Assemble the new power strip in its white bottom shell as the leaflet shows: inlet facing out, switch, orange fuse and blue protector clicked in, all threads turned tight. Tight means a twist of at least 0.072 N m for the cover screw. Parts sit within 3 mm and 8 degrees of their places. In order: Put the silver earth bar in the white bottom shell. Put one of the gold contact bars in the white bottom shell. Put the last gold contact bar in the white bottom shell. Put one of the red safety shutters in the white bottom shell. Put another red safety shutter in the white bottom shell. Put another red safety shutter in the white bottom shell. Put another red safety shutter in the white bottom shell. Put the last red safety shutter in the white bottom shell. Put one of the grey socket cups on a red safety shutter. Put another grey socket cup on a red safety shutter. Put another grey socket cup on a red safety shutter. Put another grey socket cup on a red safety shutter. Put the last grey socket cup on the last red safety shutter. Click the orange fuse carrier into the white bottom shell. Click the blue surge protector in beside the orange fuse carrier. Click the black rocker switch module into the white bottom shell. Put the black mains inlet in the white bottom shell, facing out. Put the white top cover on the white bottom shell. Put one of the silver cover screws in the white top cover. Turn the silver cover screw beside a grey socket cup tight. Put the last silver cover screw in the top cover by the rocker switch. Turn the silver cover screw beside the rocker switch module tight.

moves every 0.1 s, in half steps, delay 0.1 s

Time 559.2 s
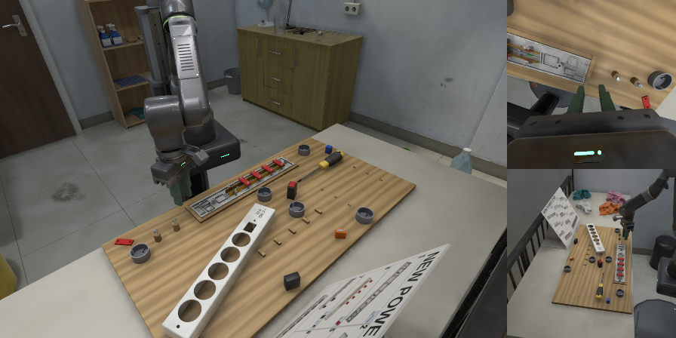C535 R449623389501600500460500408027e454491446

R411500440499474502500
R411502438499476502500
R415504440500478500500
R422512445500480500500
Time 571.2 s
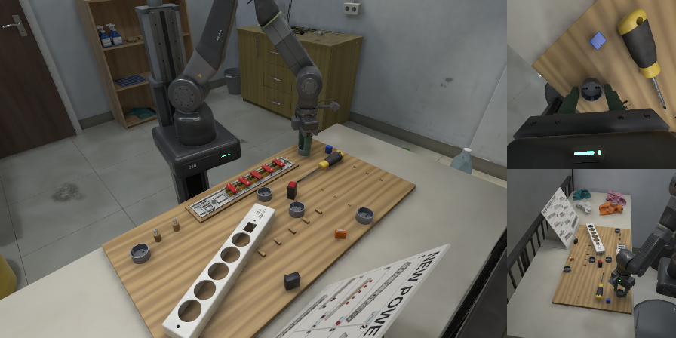C535 R541633463500600500514500401040e499494486

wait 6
R497484501
R495466498501494498500
R480448482501478498500
R461440465500462500500
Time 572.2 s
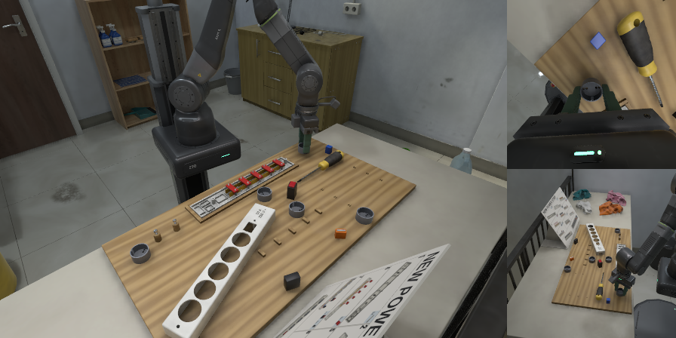C535 R541629463500600500515500401040e496493486

R439456444500452500500
R422480430500450500500
R417500426499456502500
R424510431497462501500
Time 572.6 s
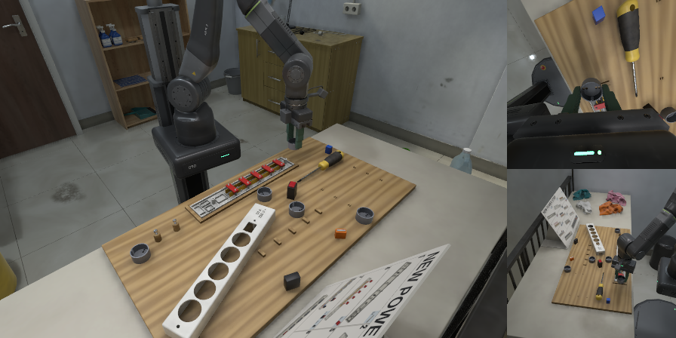C535 R529621452501600501546501411040e483487482

R449520453497472501500
R475526478499482502500
R492520494
R498506499500498500500
